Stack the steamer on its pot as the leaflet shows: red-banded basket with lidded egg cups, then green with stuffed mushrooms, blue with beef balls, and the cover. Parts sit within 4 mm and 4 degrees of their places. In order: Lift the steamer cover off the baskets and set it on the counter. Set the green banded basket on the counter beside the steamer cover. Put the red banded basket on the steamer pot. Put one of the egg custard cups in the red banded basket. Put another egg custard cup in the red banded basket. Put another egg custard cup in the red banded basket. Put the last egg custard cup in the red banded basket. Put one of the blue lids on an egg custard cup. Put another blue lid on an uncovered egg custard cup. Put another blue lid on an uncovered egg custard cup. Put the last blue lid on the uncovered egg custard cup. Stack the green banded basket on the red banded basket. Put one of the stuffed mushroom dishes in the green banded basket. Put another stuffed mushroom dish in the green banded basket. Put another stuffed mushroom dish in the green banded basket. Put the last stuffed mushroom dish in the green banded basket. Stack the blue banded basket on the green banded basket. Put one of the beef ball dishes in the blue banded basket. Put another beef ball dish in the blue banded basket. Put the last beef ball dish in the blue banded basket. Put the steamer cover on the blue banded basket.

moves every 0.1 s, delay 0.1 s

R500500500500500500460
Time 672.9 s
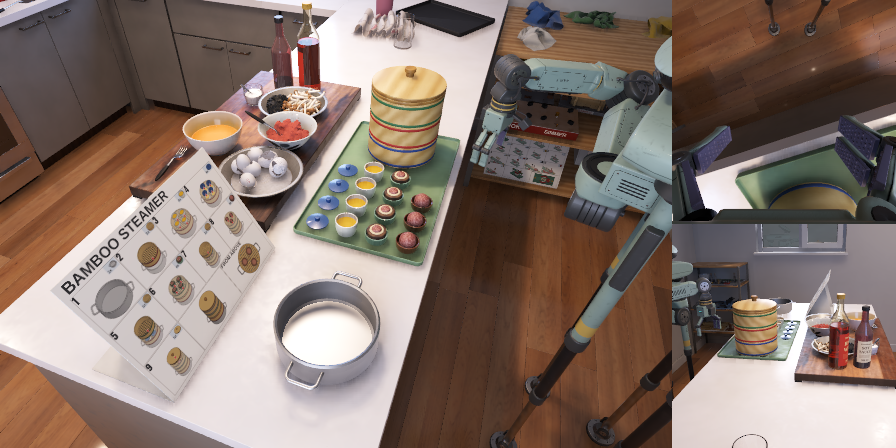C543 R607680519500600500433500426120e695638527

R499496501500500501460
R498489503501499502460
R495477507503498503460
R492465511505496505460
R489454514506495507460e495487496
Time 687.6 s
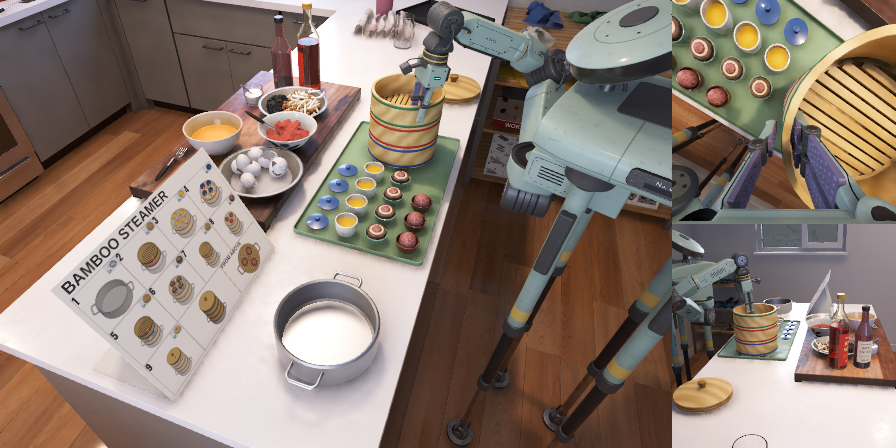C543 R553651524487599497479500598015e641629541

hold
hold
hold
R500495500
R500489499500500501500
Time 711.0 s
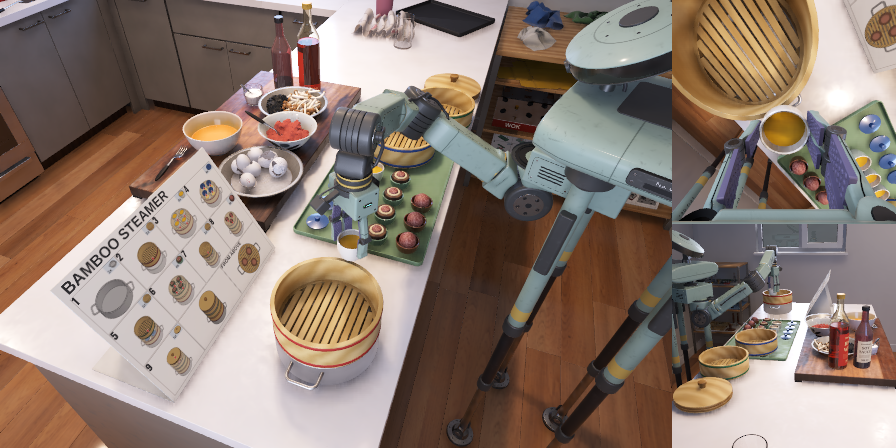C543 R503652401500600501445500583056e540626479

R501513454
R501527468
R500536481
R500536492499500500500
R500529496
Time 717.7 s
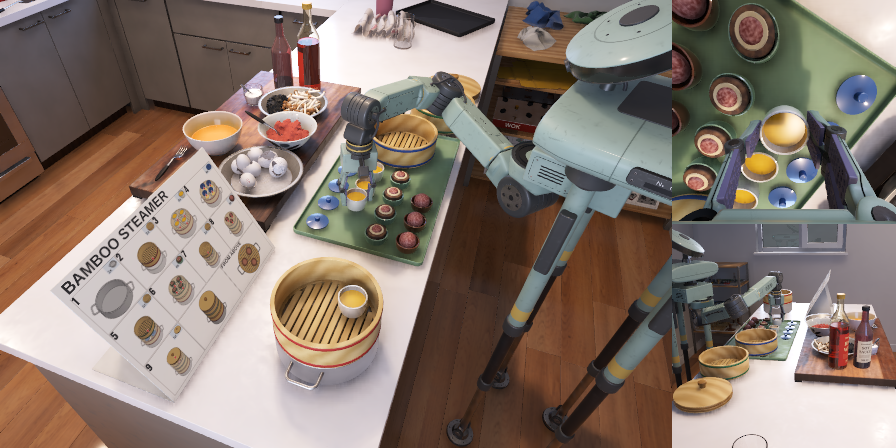C543 R510683476500600500401500489056e570645539

R497487473
R496482462
R495478452
R495476448
R495475447
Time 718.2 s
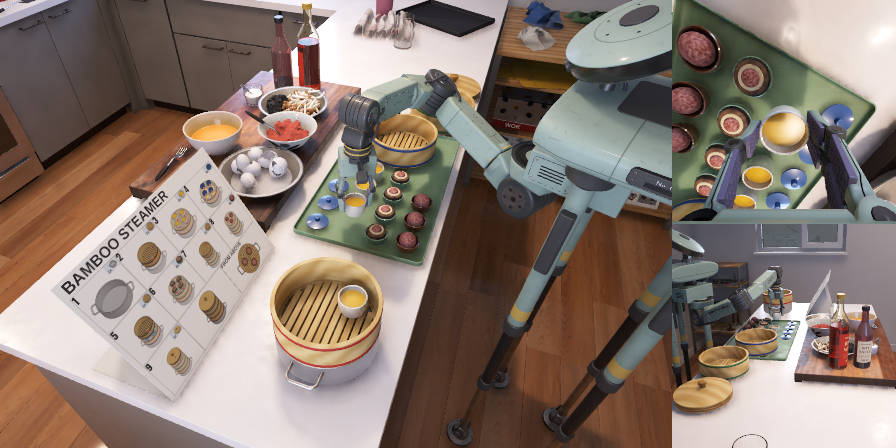C543 R508676461500600500401500489056e561638529

R495475447
R495475447
R495476448
R495475447500499500500
R495476446
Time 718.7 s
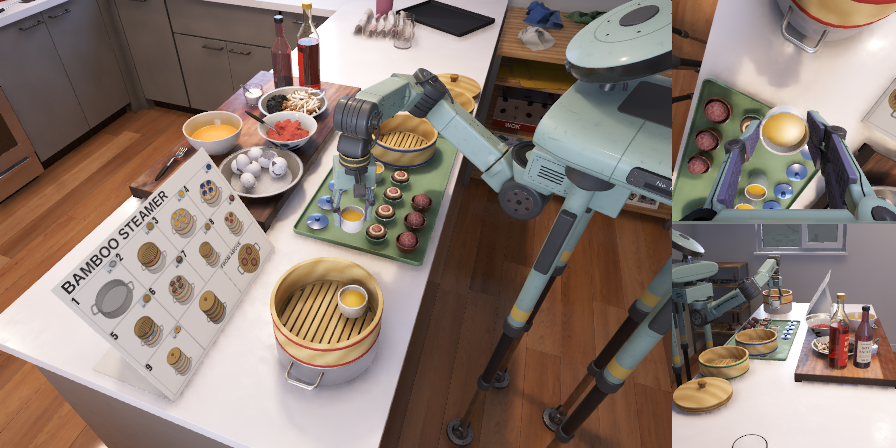C543 R505664434500600500401500489056e549629508

R495478446e481500448
R495480447499500501500e482503446
R494486446
R494491442
R494498441
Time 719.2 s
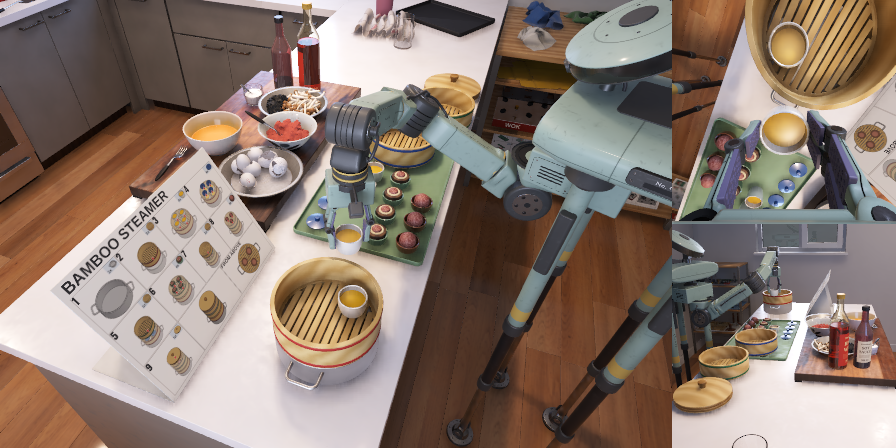C543 R501653406501600500401501489056e540626480

R494504442
R494509443
R494513445
R495523451
R495532461
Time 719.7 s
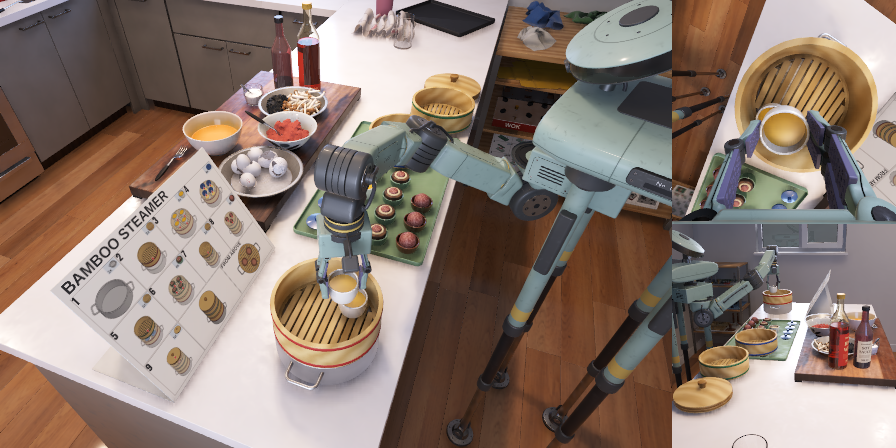C543 R498655376501600500401501488056e540629448

R496534476
R498529489
R499521498
R499513501500500500510
R499506501
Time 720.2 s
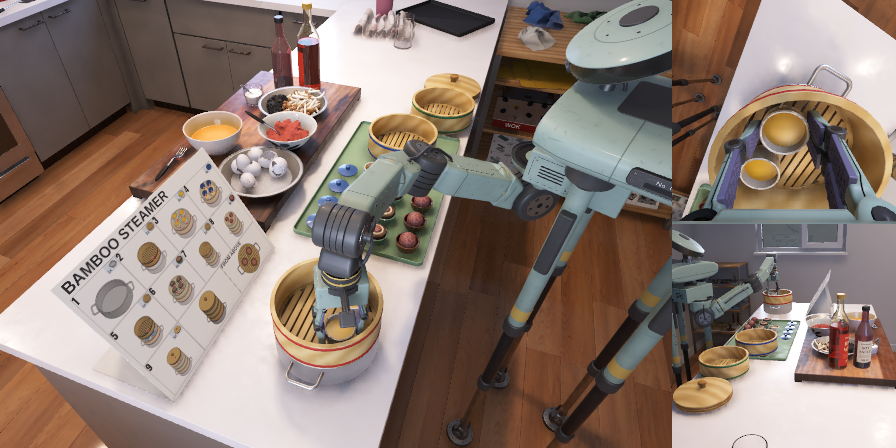C543 R497669365500600500401500488056e538636440

R500502500
hold
hold
hold
R500494501
R500486502
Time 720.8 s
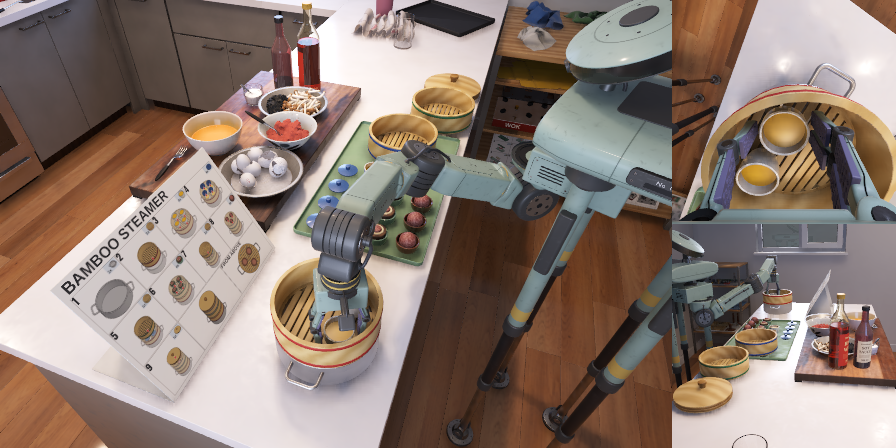C543 R497671365500600500401500489067e538637440

R501474509500499500500
R503468519500498500500
R504471535500497500500
R506478547500496500504
R507489555500496500500
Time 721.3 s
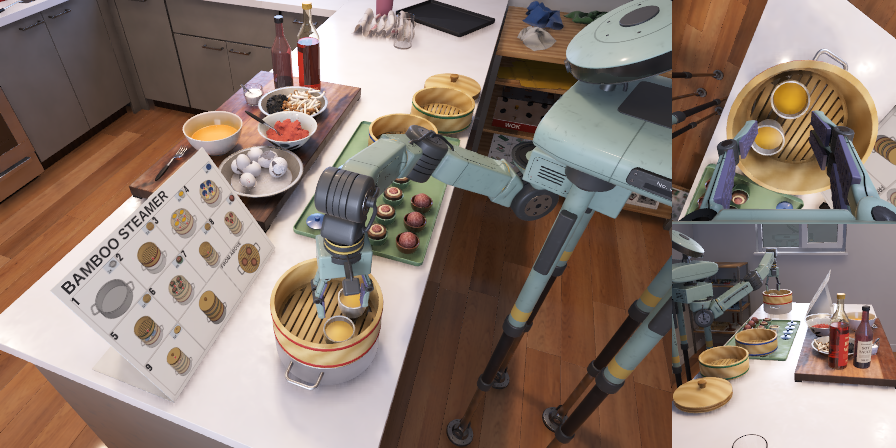C543 R498659372500600500401500486067e539631446

R508496556500496499500
R508501557500496499500
R508503556500495499500
R508505556501495499500
R507507556501496499500
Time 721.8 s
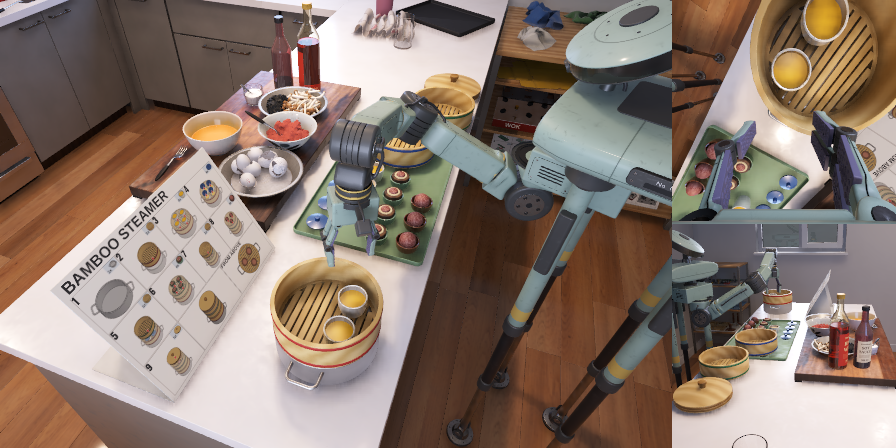C543 R503657404499600499403499477071e539628477

R507510555501496499500
R508512556500495499500
R508513556500495499500
R508514555500496498500
R507515554501496498500
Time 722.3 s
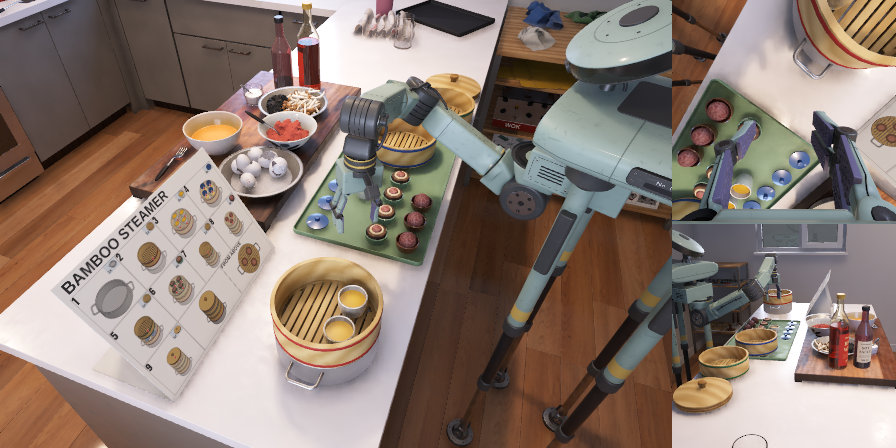C543 R507662432499600499405499470070e545632505

R507515554501496499500
R507515555501496500500e529511543
R508515554500496499500e534505540
R508514554500495499500e534509537
R507514554500495499500e536507534
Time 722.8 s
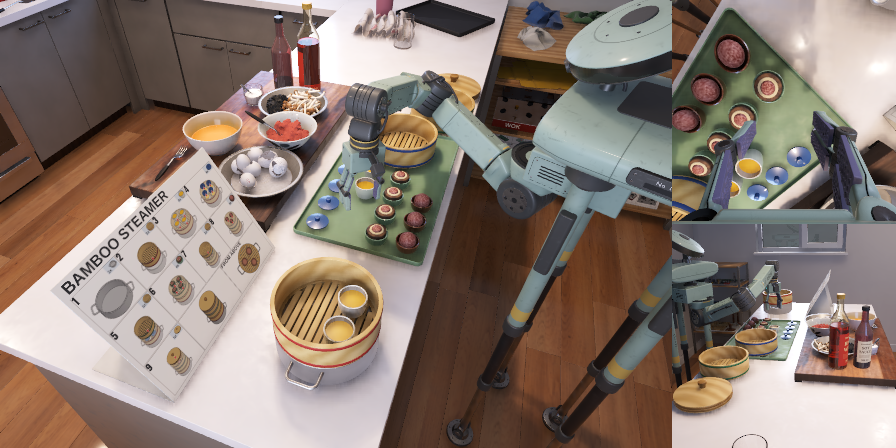C543 R511670460500600499407500463071e559639528

R507515554501496500500e539504530
R508514553501496500500e539505528
R507513550500496500500e539501522
R505512545500497499500e534501518
R504509532501498499500
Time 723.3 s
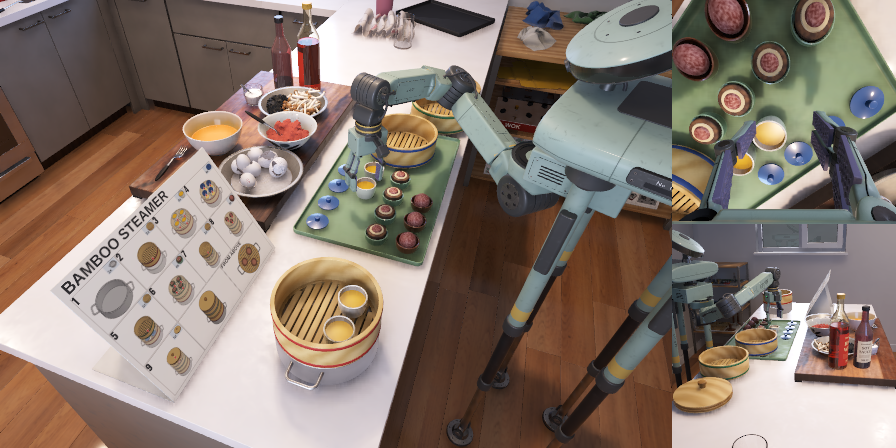C543 R515677487500600499410499456071e579642543

R503505518501499500500
R501502508
R501501504
R500500502
R500500501
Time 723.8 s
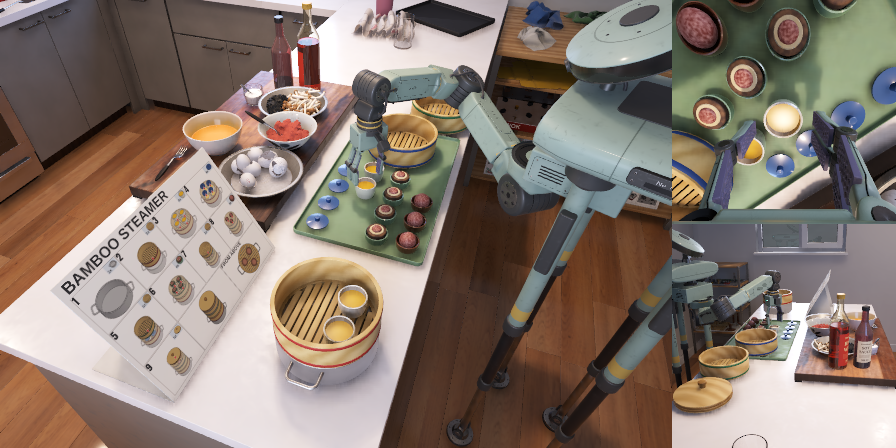C543 R517679494500600500411500455070e586643546

R500500501500499500500
hold
R500500500500500500500
hold
R500501500
R500504500
R500509500
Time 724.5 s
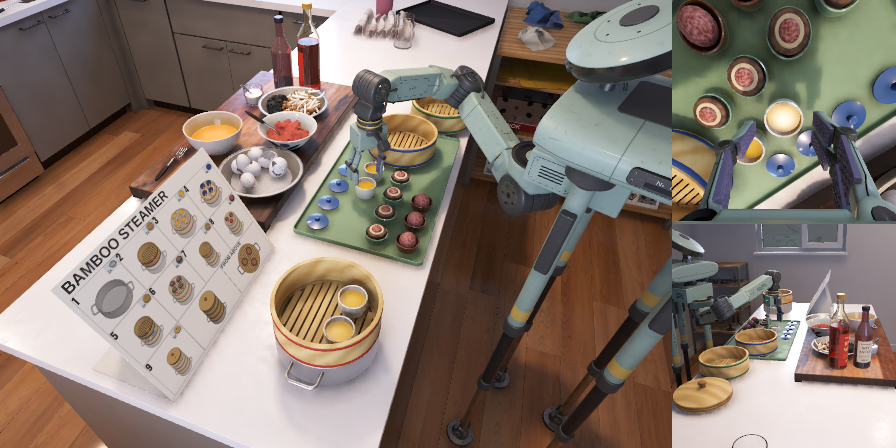C543 R517679495500600500411500454071e586644547

R500516500
R500522500
R501520500
R501514500500500500480
R500506500
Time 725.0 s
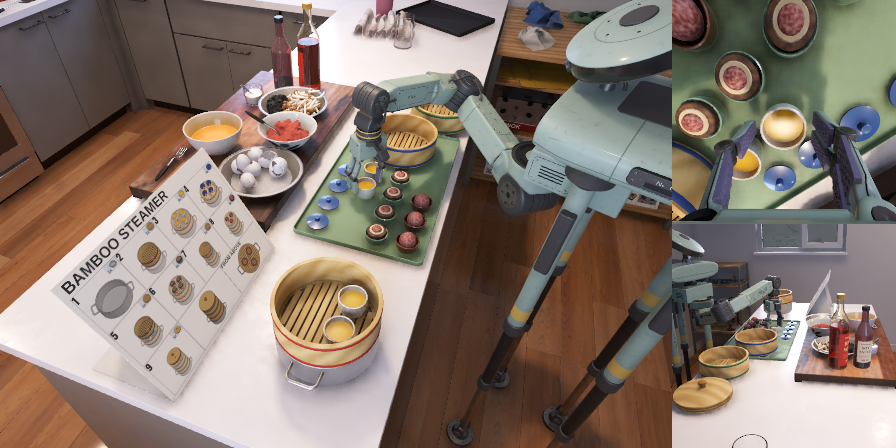C543 R517687495500600500411500454071e586648548

R500503500
hold
hold
hold
R500500500500500500493
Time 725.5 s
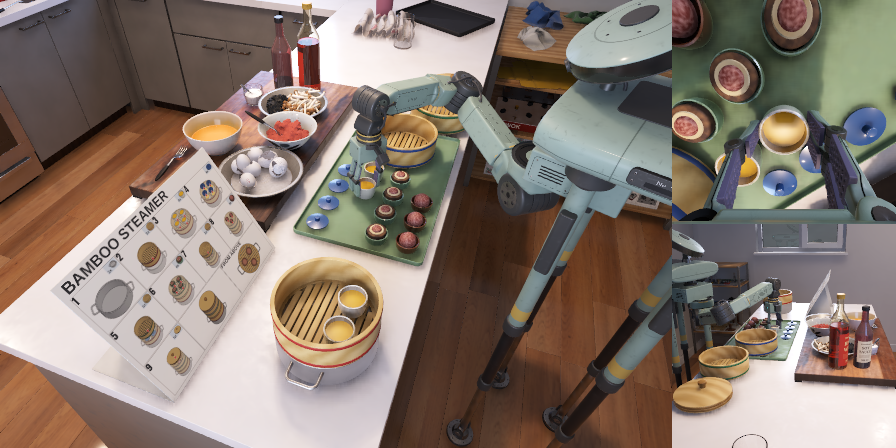C543 R517689495500600500411500454056e586648548

R500495500
R500490500500500500504
R500486500
R500487500
R500491500
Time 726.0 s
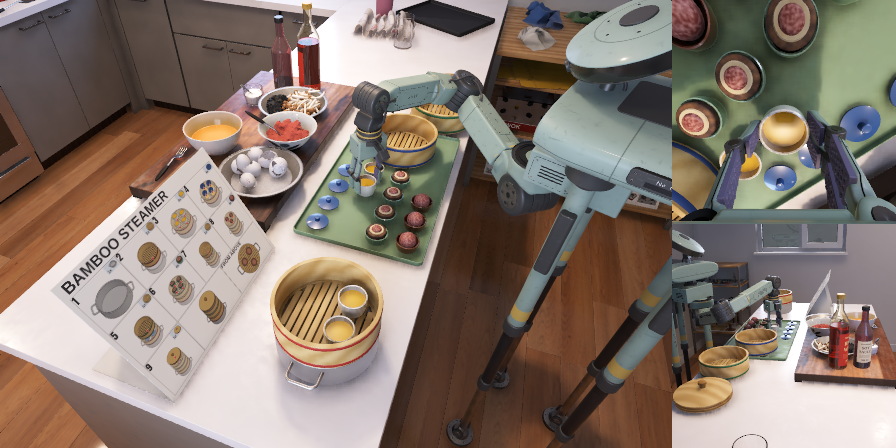C543 R517686495500600500411500454056e586647548

hold
hold
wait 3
R498498494
R496495487
R492490474
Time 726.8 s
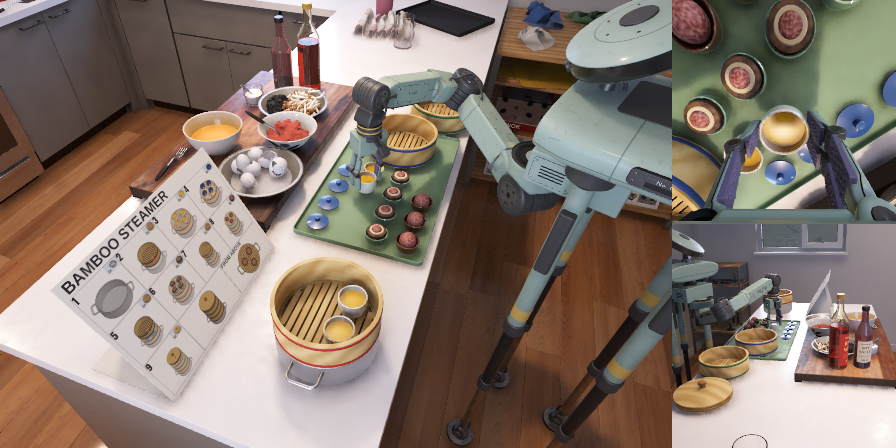C543 R517683494500600500411500454056e586646547

R489486463
R487482454
R486481450
R485481450
R485481449
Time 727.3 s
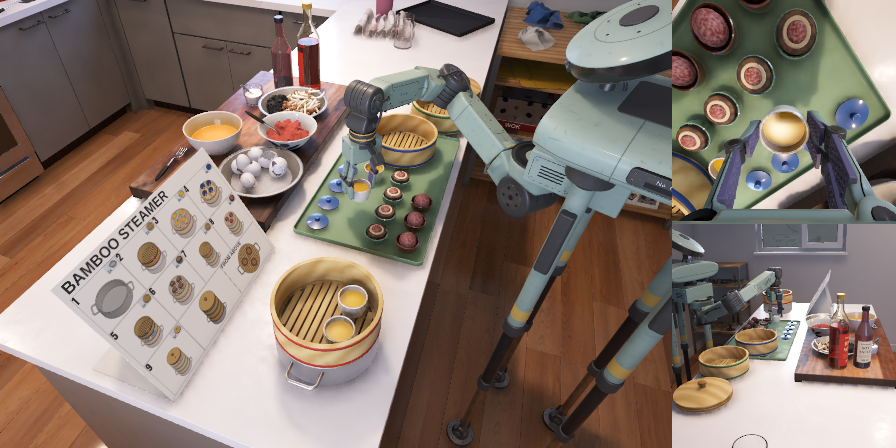C543 R511676475500600500411500454056e571638537

R485480448
R486481449
R486481449
R485480449
R485480449e471498454
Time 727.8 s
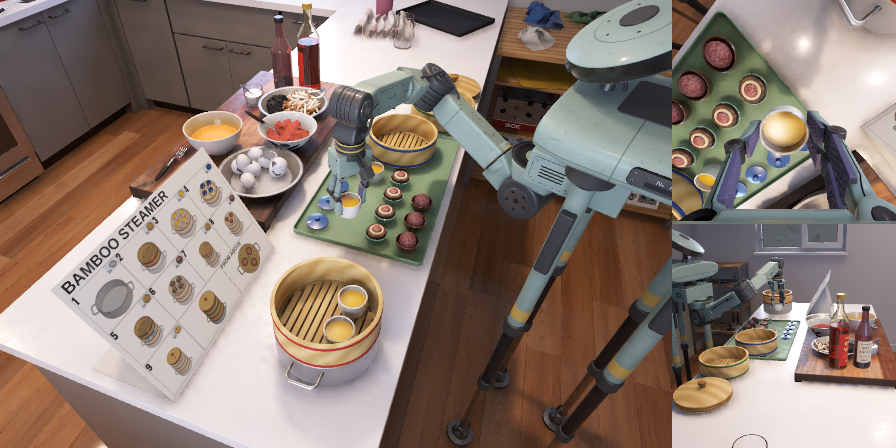C543 R503666448501600500411501454056e555629517

R485480448e472501451
R485482449
R485482448
R485484447500499501500
R485487448
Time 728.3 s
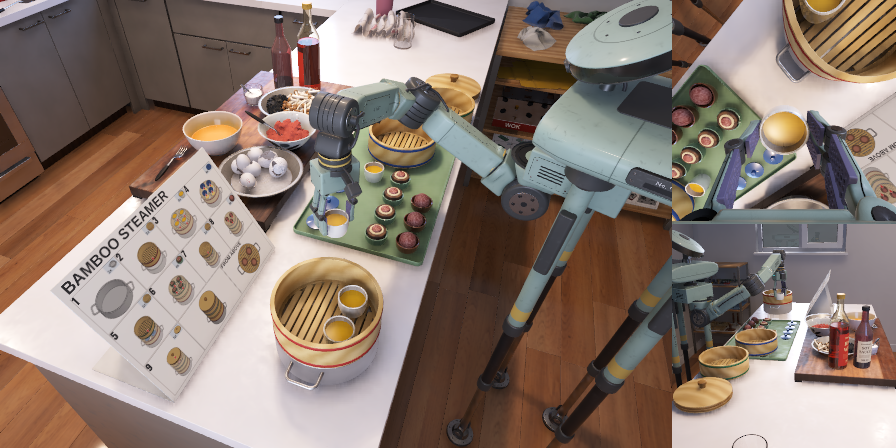C543 R494656422501600500411501454056e542627491

R485491447
R485497448
R487505457
R490513468
R493526481
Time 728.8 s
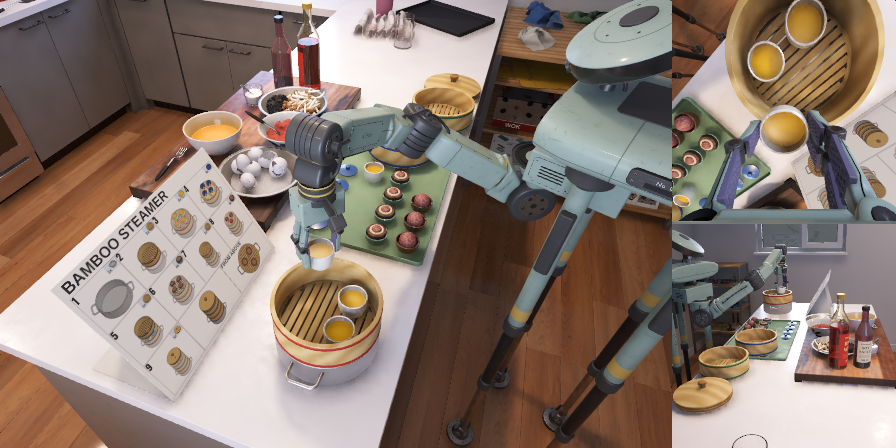C543 R487653396501600500411501453056e538628460

R496535490
R498536497
R499529500
R500520500
R500511500500500500510
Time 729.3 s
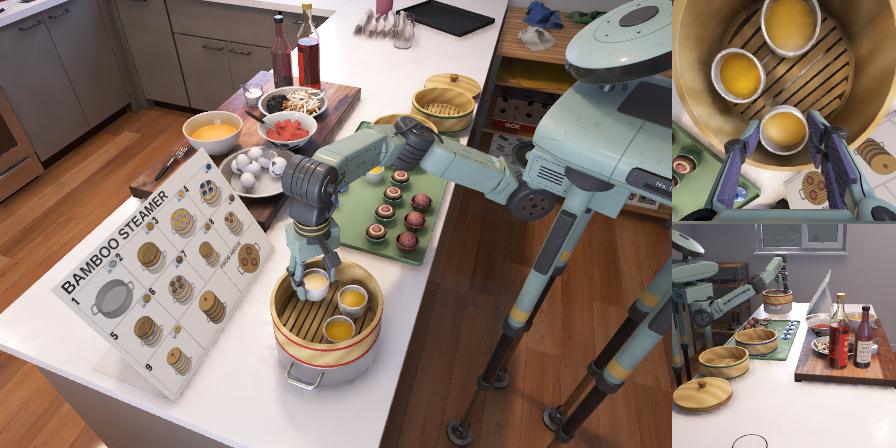C543 R485668390500600500411500453056e535634460

R500505500
hold
hold
hold
hold
R500494500
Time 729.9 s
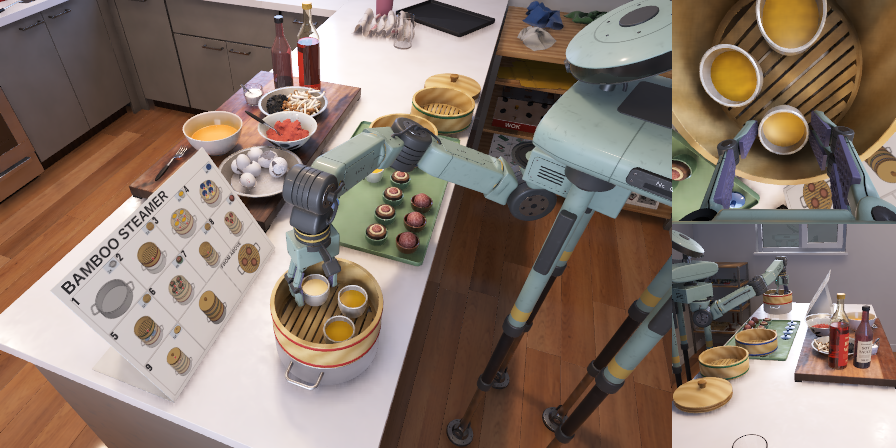C543 R485671390500600500411500453067e534636461

R500486501
R502474505500502500500
R503466510499504500500
R506469519499507500500
R508480529499511499504
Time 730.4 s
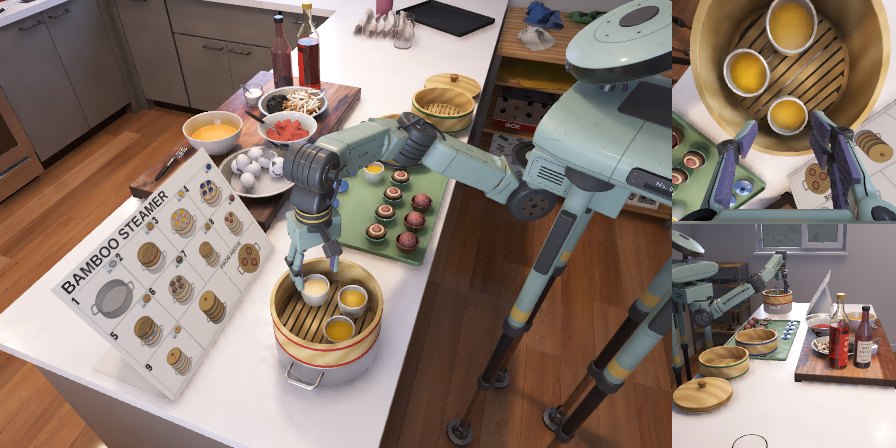C543 R486660393500600499410500457067e536631460

R511493539499515499500
R513501546499517499500
R515506549499518499500
R516509551499519499500e511503559
R516510551498519499500e511510557
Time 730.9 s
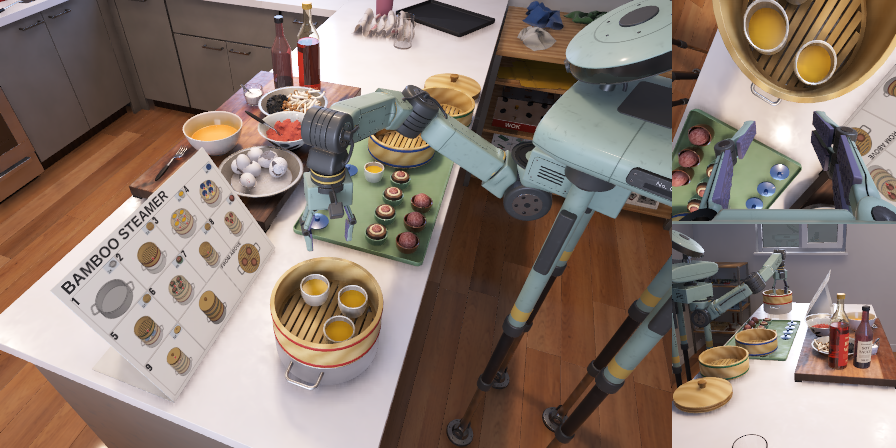C543 R493658414500600497401499484071e540627483

R515510550498519499500e515510554
R515511551498520499500
R515511551499520499500
R515511550499519499500
R515511551499519499500
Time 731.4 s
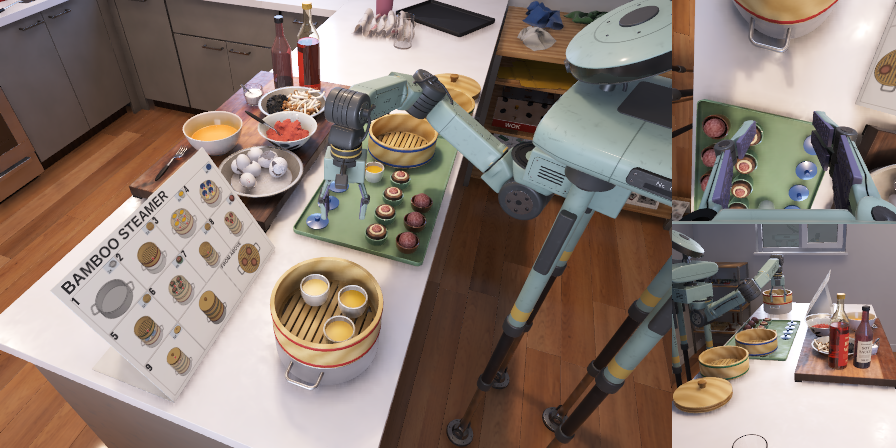C543 R501663440498600494402499518070e550631511

R515511551499519500500
R515510550498519500500
R515511550498519500500
R515511551499519500500
R515511550499519500500
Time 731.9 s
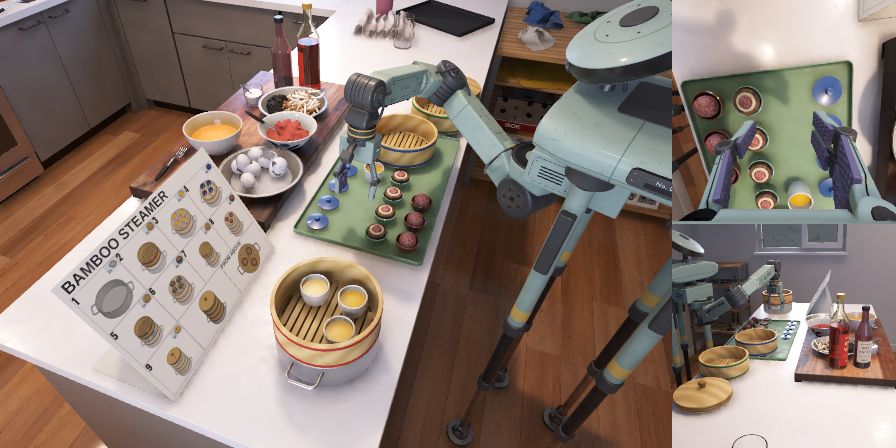C543 R509669466495600492413500550070e569634533

R515510551499519500500
R514510549499518500500
R514510550499519500500
R515511550499519501500
R515511550500519501500
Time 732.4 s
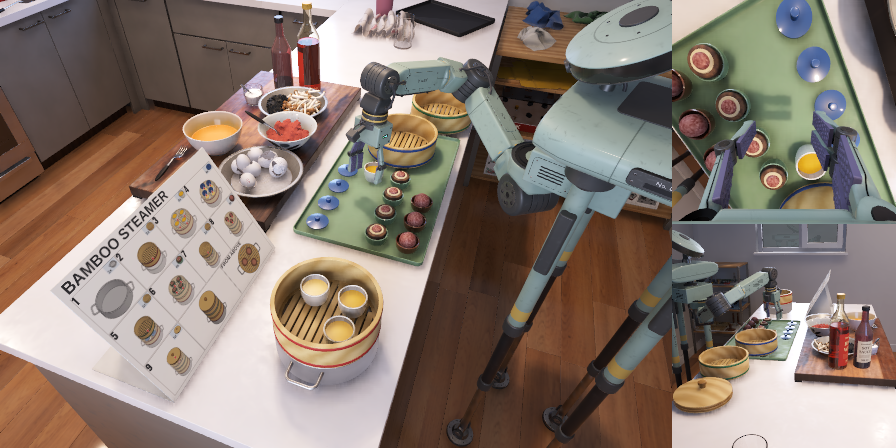C543 R517674492491599492435501576071e591639546

R514510547500518501500
R512508541500515501500
R509506529500511500500
R505504516500506500500
R502502507501503500500
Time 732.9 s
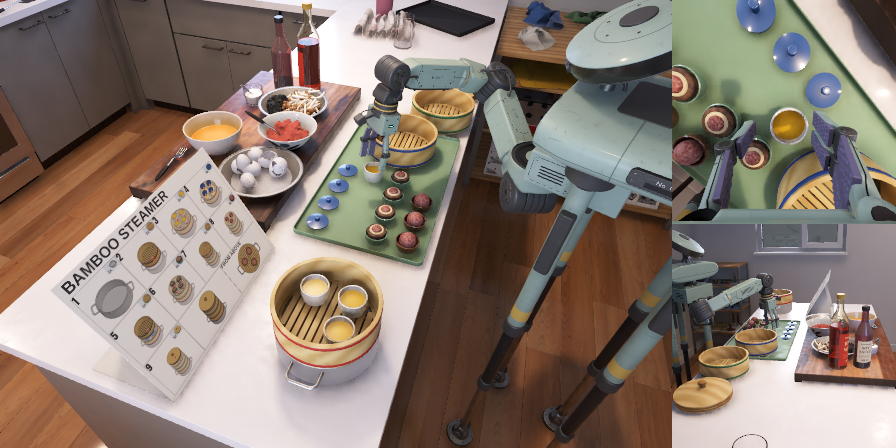C543 R524679512488599493457501590071e609643552

R501501505
R500500503500501500500
hold
R500500500
hold
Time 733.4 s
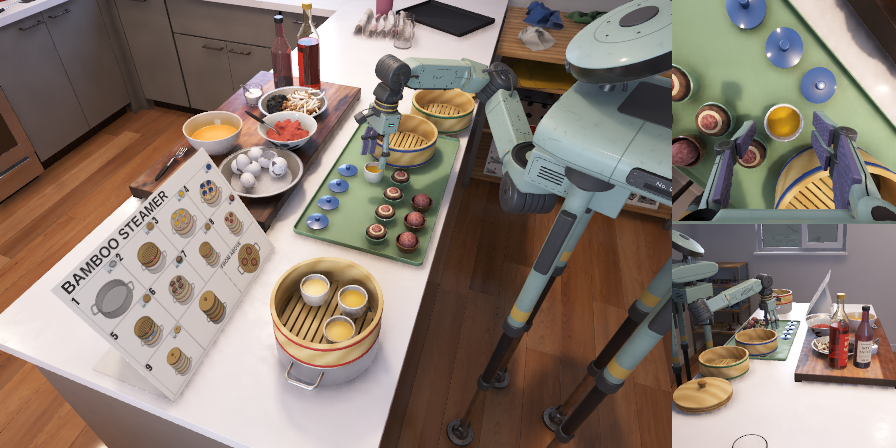C543 R524679513487599494459500591071e611644552

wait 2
R500504500
R500509500
R500517500
R500521500
R501519500
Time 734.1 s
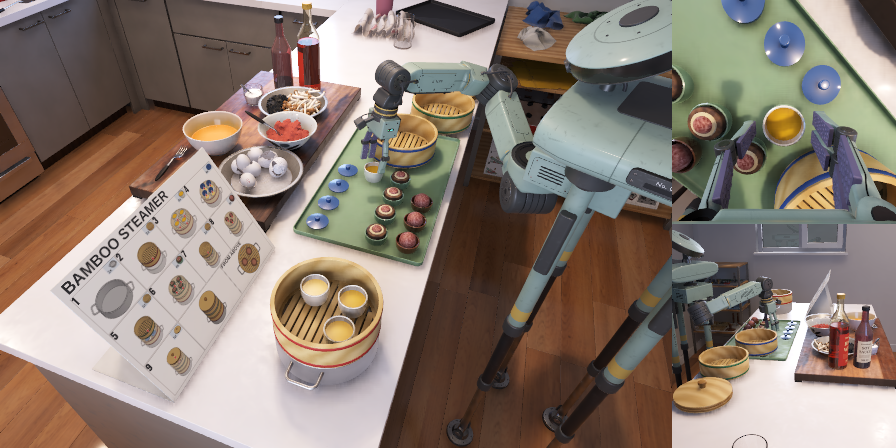C543 R524683513487599494459500591070e611645552

R500513500500500500480
R500507500
R500504500
hold
hold
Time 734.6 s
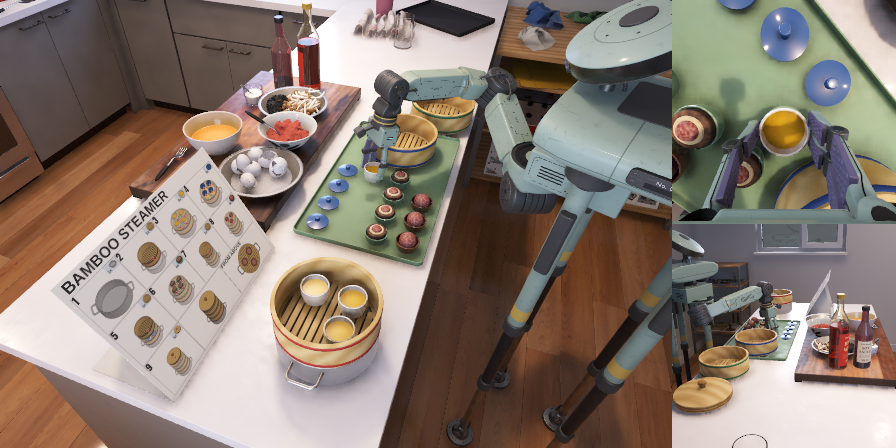C543 R524689513488599494459500591056e612648553

hold
R500499500
R500494500500500500493
R500489500500500500504
R500486500
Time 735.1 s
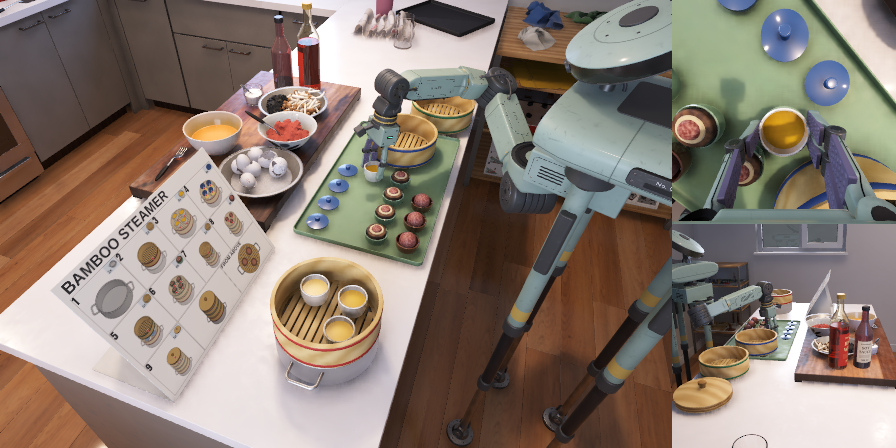C543 R524688513487599494459500591056e612648553

R500487500
R500491500
hold
hold
hold
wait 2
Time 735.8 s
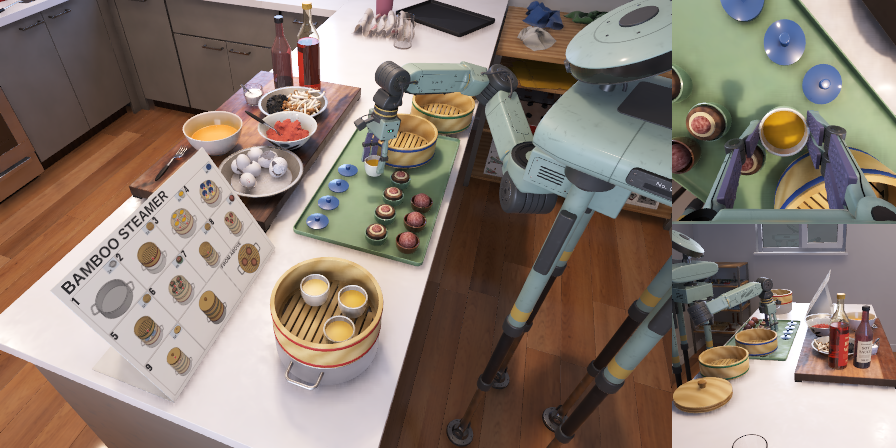C543 R524683513488599494459500591056e612645552

R498498494
R496496486
R492491472
R488488461
R485485451
R484484449e460485485
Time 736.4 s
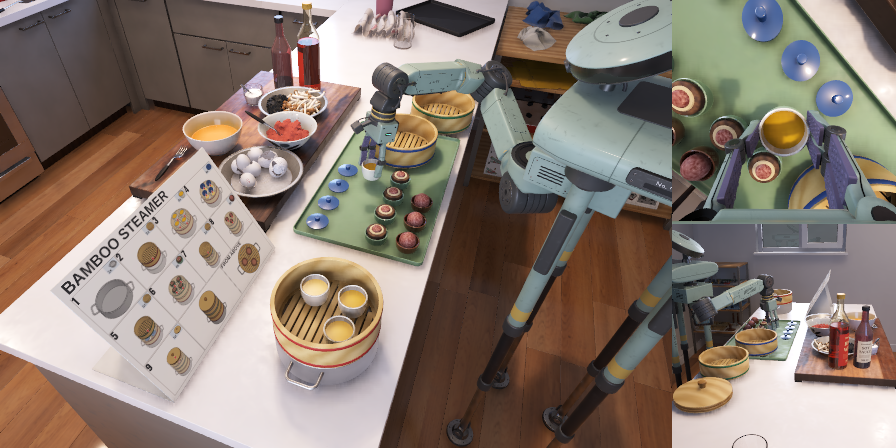C543 R521680503488599494459500591056e604641550

R484483446e452494484
R484484447e453495481
R483484446e455490476
R483484446e453494473
R484483446e454494470
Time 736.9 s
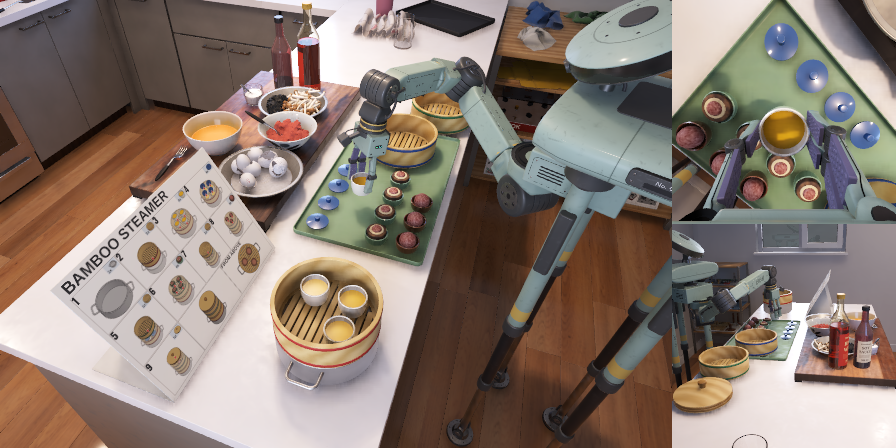C543 R513673479488599494459500591056e582635541

R484484447e459491466
R484484448e458496463
R483484446500499501500e460496460
R483484446e465491456
R483483446e471488453
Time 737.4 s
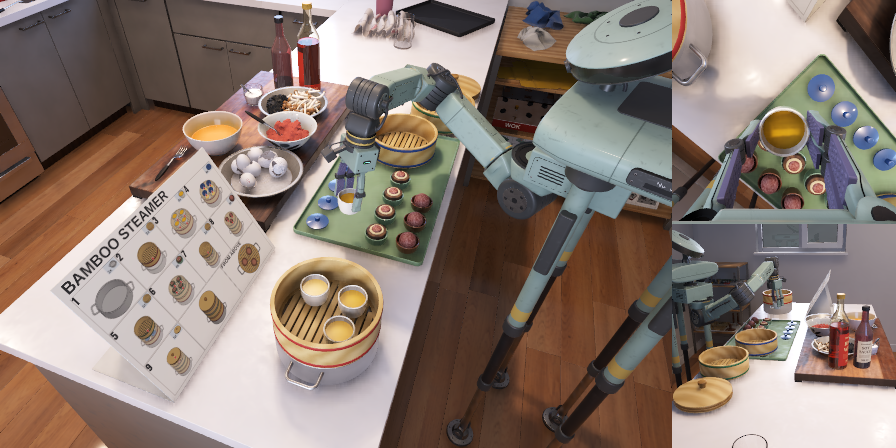C543 R503664449488599494459500591056e559632523

R484483446e469498451
R484484447e471500449
R484486446
R484487446
R483489446
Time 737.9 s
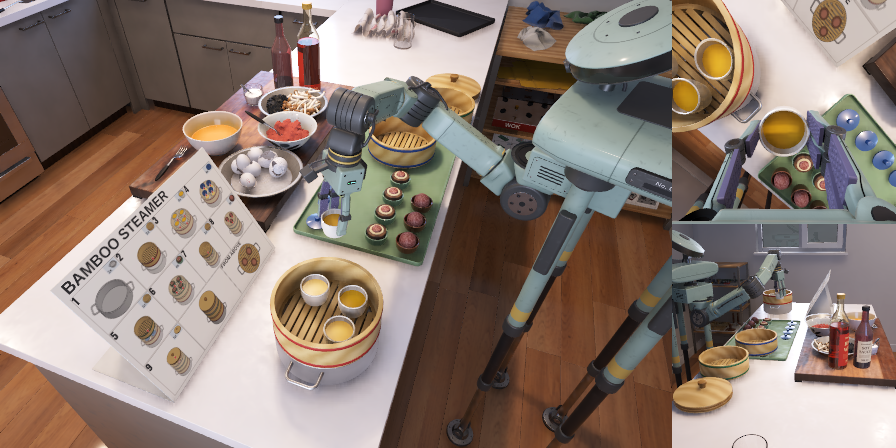C543 R494656421489599495458500591056e543629497

R482493446
R482498445
R483503444
R483507445
R483512447
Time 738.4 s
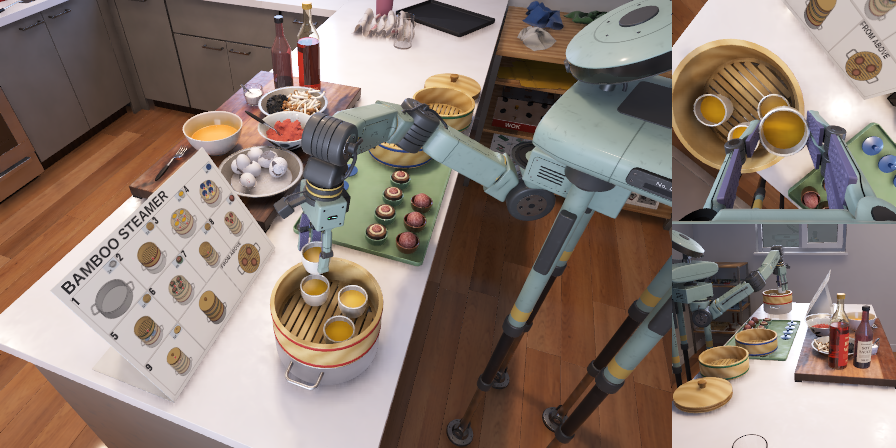C543 R485653393489599495458500591056e538628465

R485523455
R488533466
R492534481
R496529492
R498520499
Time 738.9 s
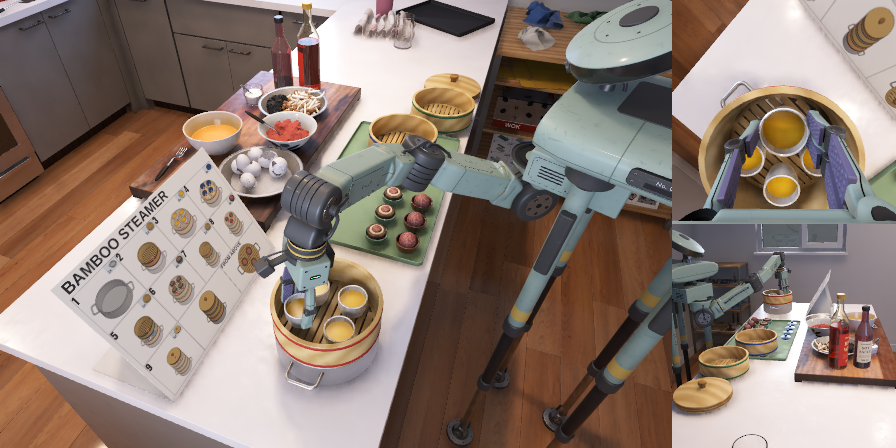C543 R479665372488599495458500591056e537635443

R499513500500500500510
R499505501500500500500
R500502501
hold
hold
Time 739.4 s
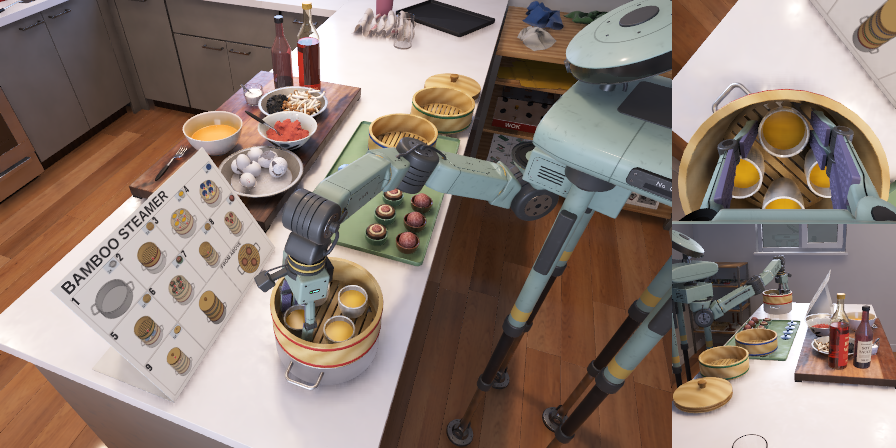C543 R478671372487599495458500591066e536638445

hold
R500494500
R500486502
R500475508
R501469517
